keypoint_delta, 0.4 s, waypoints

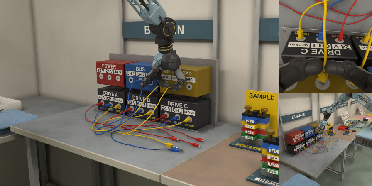R 125 293 1511, 13 95 29, -79 -8 60, 1, tips 0 -16 158, 30 122 159, 0 8 158, -30 122 159. Camera 1330, -1 20 98, 100 3 0

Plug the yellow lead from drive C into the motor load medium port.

R503499503496500504503500498t500520487i500487509m500475482r500488510
